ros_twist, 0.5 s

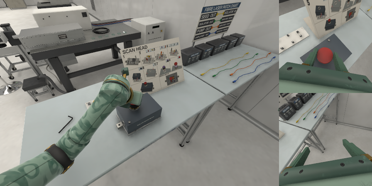R 431 -567 187, 72 -26 -65, -34 -94 0, 110. L 508 57 144, 60 -16 -78, -26 -97 0, 51. Base. Camera 144 5 532, 72 5 -69, 7 -100 0

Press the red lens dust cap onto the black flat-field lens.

right_twist: {linear: {x: 0.000, y: 0.000, z: 0.000}, angular: {x: 0.00, y: 0.00, z: 0.00}}
right_gripper: {position: 0.110}
left_twist: {linear: {x: -0.008, y: 0.000, z: -0.005}, angular: {x: -0.06, y: -0.25, z: -0.01}}
left_gripper: {position: 0.041}
cmd_vel: {linear: {x: 0.000, y: 0.000}, angular: {z: 0.000}}
